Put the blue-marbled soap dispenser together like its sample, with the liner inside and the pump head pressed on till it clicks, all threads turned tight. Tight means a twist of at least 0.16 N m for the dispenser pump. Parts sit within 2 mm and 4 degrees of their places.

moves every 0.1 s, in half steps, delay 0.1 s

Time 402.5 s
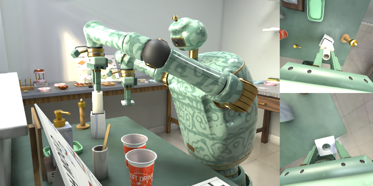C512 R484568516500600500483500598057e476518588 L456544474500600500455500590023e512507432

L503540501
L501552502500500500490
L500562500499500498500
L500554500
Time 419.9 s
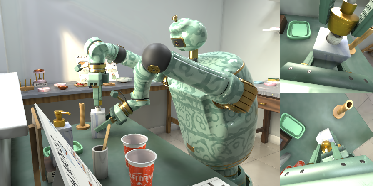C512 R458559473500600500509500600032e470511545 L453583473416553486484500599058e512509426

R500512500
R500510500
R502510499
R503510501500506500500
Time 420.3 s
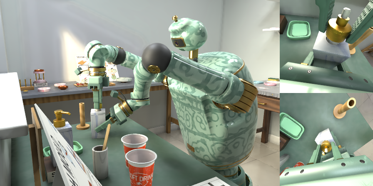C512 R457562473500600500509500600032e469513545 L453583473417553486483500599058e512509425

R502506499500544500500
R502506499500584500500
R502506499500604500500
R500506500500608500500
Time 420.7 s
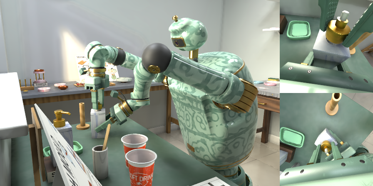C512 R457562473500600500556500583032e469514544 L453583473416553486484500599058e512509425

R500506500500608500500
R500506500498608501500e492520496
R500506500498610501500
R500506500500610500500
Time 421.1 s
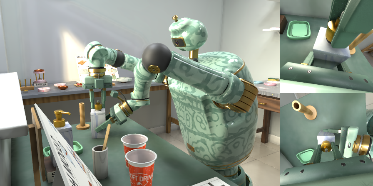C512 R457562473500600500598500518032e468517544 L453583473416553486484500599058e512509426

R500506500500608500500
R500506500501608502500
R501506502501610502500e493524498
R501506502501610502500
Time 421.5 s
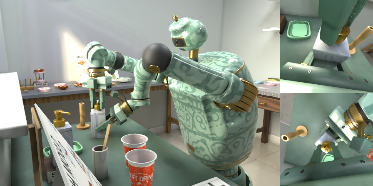C512 R457562473500600500582500442032e467520544 L453583473416553486484500599058e512509426

R501506502500608500500
R502506499501608502500
R503506501501610502500
R503506501501610502500
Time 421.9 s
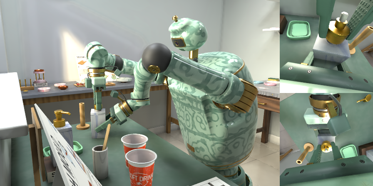C512 R457562473500600500516500401032e466524543 L453583473416553486484500599058e512509425

R503504501500608500500e495528493
R503504501500608500500
R503504501500610500500
R503504501500610500500e498510494
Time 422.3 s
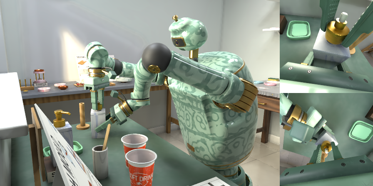C512 R457562473500600499440500420032e465529542 L453583473416553486484500599058e512509426

R503504501500608500500e500502500
R503504501500608500500
R503504501500608500500e499502498
R502504499500610500500
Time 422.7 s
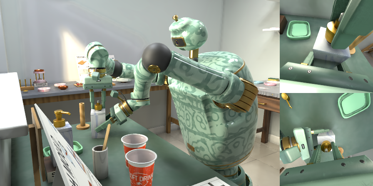C512 R457562473500600500400500496032e465529542 L453583473416553486484500599058e512509426

R504504499500610500500e499504498
R502504499500602500500
R502504499500564500500
R502504499500524500500
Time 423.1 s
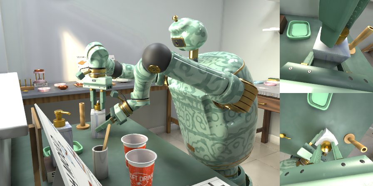C512 R457562473500600500414500550032e465530542 L453583473416553486484500599058e512509425

hold
hold
R502504499502454499511
R502504499502408499500
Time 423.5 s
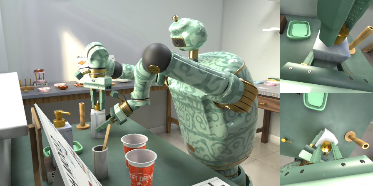C512 R457563473500600500405500532043e465530542 L453583473416553486484500599058e512509425

R500502500502390499500
R501496502500388500500
R501496502500388500500
R502498499502388499500
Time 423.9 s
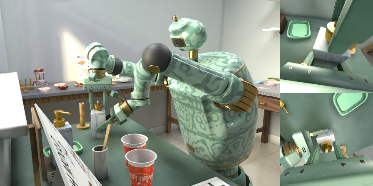C512 R457563473500600500413500451043e465525544 L453583473417553486484500599058e512509426

R502498499502388499500
R500498500501388497500
R501498502501388497500
R500498500500388500500
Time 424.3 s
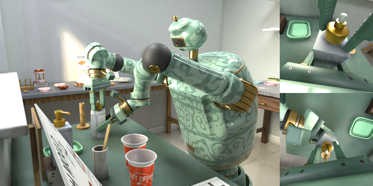C512 R457563473500600500467500406043e467520544 L453583473417553486484500599058e512509426

R502498499500388500500
R503498501500388500500
R503498501502388499500
R501498502502386499500
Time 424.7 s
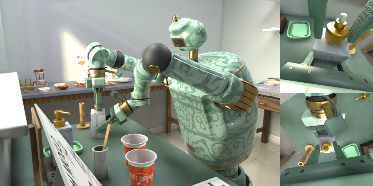C512 R457562473500600500548500412043e468516545 L453583473417553486484500599058e512509426

R500498500500386500500e503492501
R500498500499388498500
R500498500502388499500
R500498500502388499500
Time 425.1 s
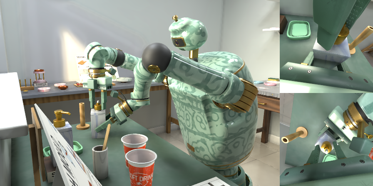C512 R457562473500600500597500477043e469514545 L453583473417553486484500599058e512509426

R502498499500388500500
R500498500500388500500
R501498502502388499500
R501498502502388499500
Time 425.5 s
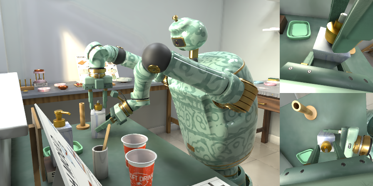C512 R457562473500600500583500556043e470511545 L453583473417553486484500599058e512509426

R503498501501388497500
R500498500501388497500
R500498500500386500500
R500498500500402500485
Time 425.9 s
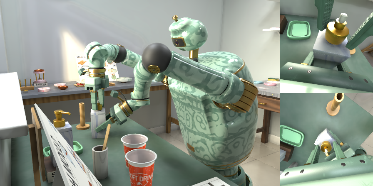C512 R457562473500600500514500599043e471509545 L453583473417553486484500599058e512509426

R503498501500480500500
R502498499500564500500
R502500499500606500500
R500500500498612501500e494514502
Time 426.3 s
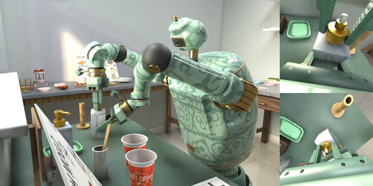C512 R457562473500600500537500593032e470510545 L453583473416553486484500599058e512509425

R503500501498612501494
R500500500500614500500
R502500499501614502500
R502500499501612502500
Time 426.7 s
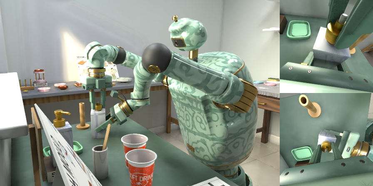C512 R457562473500600500594500535032e469512545 L453583473416553486484500599058e512509425

R500500500498612501500
R500500500498612501500
R502500499501612502500e494520500
R502500499501612502500
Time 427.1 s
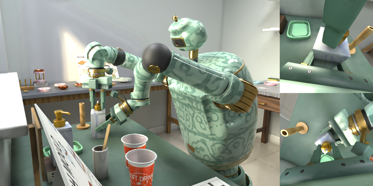C512 R457562473500600500589500455032e468515545 L453583473416553486484500599058e512509425

R500500500499614503500
R500500500498614501500 L500500500
R500500500501612502500
R502500499501612502500
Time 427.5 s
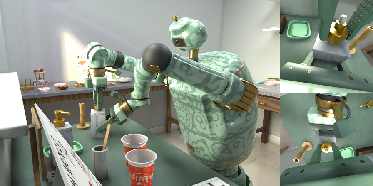C512 R457562473500600500516500401032e467518545 L453583473416553486484500599058e512509426

R500500500501612502500
R500500500500612500500
R502500499500614500500
R502500499500614500500
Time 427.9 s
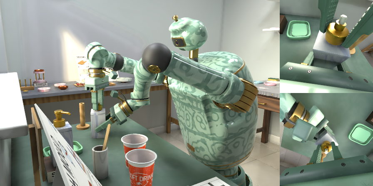C512 R457562473500600500437500422032e466521544 L453583473416553486484500599058e512509426

R502500499500612500500
R502500499500612500500
R502500499500612500500
R502500499498612501500e495526493
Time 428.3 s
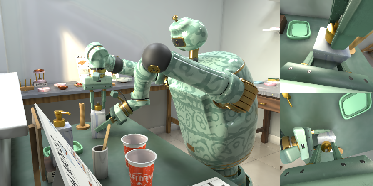C512 R457562473500600500400500494032e466525543 L453583473416553486484500599058e512509425

R502500499498612501500
R502500499498606501500
R502500499500566500500
R502500499500524500500
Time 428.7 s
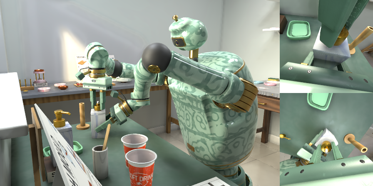C512 R457562473500600500414500551032e465529542 L453583473416553486483500599058e512509426

hold
hold
R502500499500452500511
R502500499502406499500
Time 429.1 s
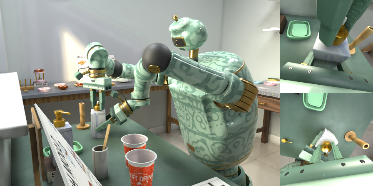C512 R457562473500600500409500542034e465529542 L453583473416553486483500599058e512509426

R503500501502386499500
R501498502502386499500
R501498502500388500500
R500498500500388500500
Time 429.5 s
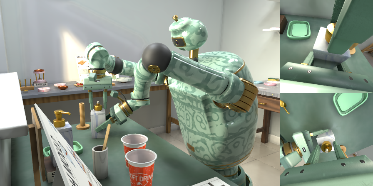C512 R457563473500600500408500461043e466524544 L453583473417553486483500599058e512509426

R500500500502388499500
R500498500502388499500e503488501
R502498499502388499500
R501498502501388497500
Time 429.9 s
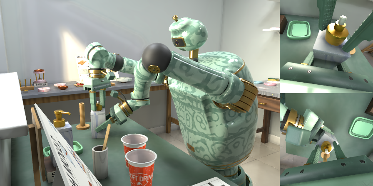C512 R457563473500600500477500403043e467521544 L453583473417553486483500599058e512509426

R500498500499388498500
R500498500500388500500
R502500499500388500500
R502500499502388499500
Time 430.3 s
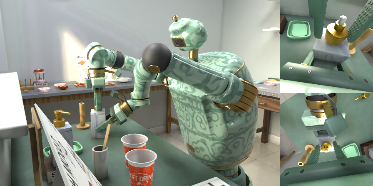C512 R457563473500600500548500412043e468517545 L453583473417553486483500599058e512509426

R501498502502388499500
R501498502500388500500
R500498500500386500500
R502498499502386499500
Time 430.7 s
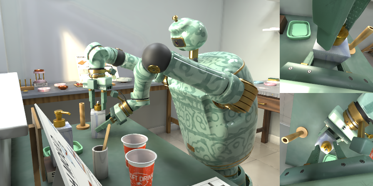C512 R457563473500600500597500477043e469514545 L453583473417553486483500599058e512509426

R502498499502388499500
R501498502499388498500
R501500502499388498500
R500498500502388499500
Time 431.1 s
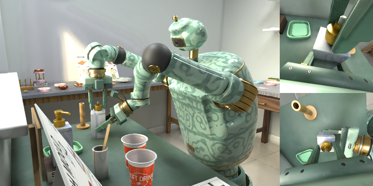C512 R457563473500600500583500556043e470511545 L453583473417553486483500599058e512509426

R500498500502388499500
R502498499502388499500
R500500500500388500500
R500500500500402500485
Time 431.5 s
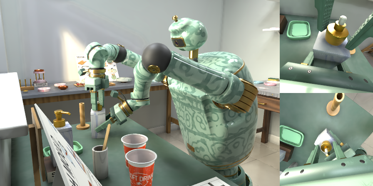C512 R457563473500600500514500599043e471509545 L453583473417553486483500599058e512509426

R501498502500480500500
R503498501500564500500
R503500501500604500500
R502500499500612500500e496514499
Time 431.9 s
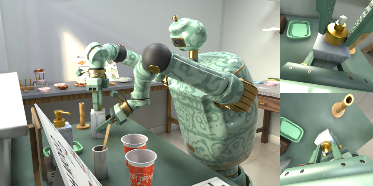C512 R457563473500600500537500593032e470510545 L453583473416553486484500599058e512509426

R502500499500614500493
R502500499500614500504
R502500499500612500500
R503500501500612500500
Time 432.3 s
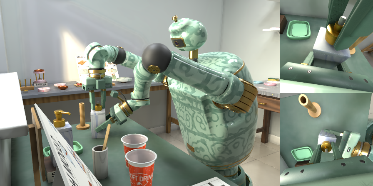C512 R457563473500600500597500525032e469512545 L453583473416553486484500599058e512509425

R502500499498612501500
R502500499498612501500
R502500499500612500500
R502500499501614502500e495516498
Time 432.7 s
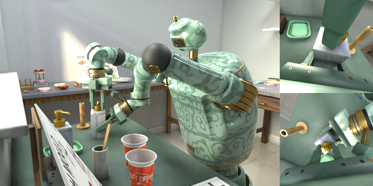C512 R457563473500600500589499455032e468514545 L453583473416553486484500599058e512509425

R502500499501614502500
R500500500498612501500
R500500500498612501500
R502500499501612502500
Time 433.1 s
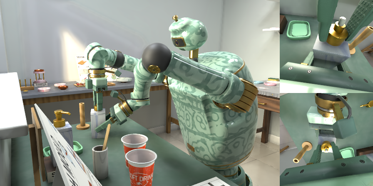C512 R457563473500600499526499403032e467518545 L453583473417553486483500599058e512509426

R502500499501612502500
R502500499500612500500
R500500500500614500500
R502500499500614500500e494524496
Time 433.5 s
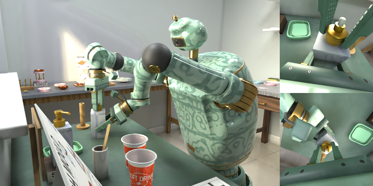C512 R457563473500600500446500416032e466521544 L453583473417553486484500599058e512509425

R502500499500612500500
R502500499500612500500
R502500499498612501500
R502500499498612501500
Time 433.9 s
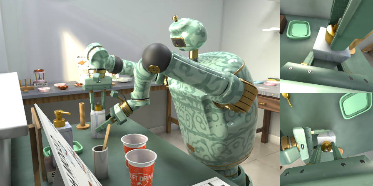C512 R457563473500600500401500484032e465525543 L453583473416553486484500599058e512509425

R502500499498612501500
R502500499498606501500
R502500499500566500500
R502500499500524500500
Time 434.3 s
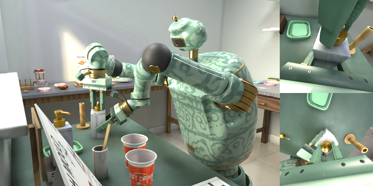C512 R457563473500600500415500552032e465529542 L453583473416553486484500599058e512509425

hold
hold
R502500499500452500511
R502500499500406500500
